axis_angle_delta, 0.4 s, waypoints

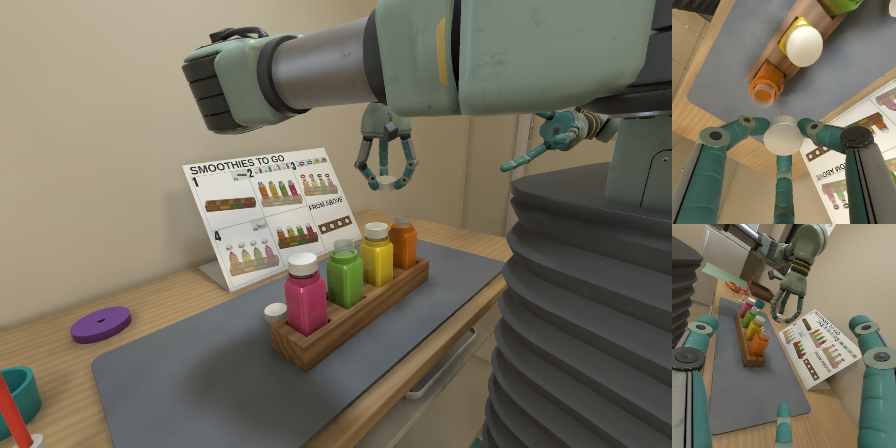R 425 -222 288, 15 99 -8, 99 -15 1, 142, tips 0 -82 147, 71 41 147, -71 41 147. L 484 91 227, 15 -10 -98, 0 100 -10, 34, tips 0 25 146, 22 -13 146, -22 -12 146. Base. Camera -33 446 346, 86 -40 -31, -44 -90 -5

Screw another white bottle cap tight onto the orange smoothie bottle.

right position: 0.0 0.0 0.0; rotation: -0.71 -0.70 0.02 0.1
left position: -2.6 -2.3 -4.3; rotation: 0.37 0.72 0.58 12.8; gripper: 1.9; thumb: 0.0 -2.1 -1.0; index: -2.6 1.6 -1.6; middle: 2.7 1.5 -1.6
base: 0.0 0.0 0.0
